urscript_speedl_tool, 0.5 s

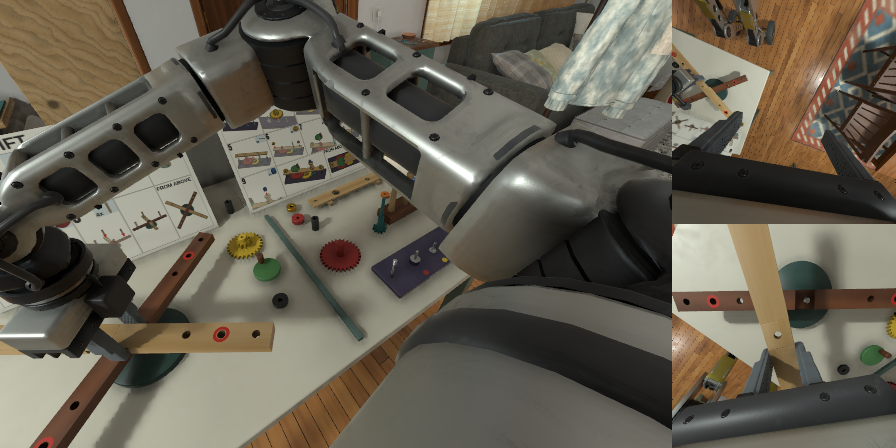R -274 359 164, 0 100 0, -1 0 100, 31. L -499 -46 -157, 0 100 0, -71 0 -71, 110. Base. Head -45 44. Camera 500, 0 69 72, 100 0 0

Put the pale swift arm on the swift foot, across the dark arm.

speedl(in_tool([0.044, 0.077, 0.039, 0.01, 0.00, 0.39]), a=5) # right
rq_move(205) # right
speedl(in_tool([0.000, 0.000, 0.000, 0.00, 0.00, 0.00]), a=5) # left
rq_move(0) # left
set_base([0.000, 0.000, 0.000])
set_head([0.00, 0.00])
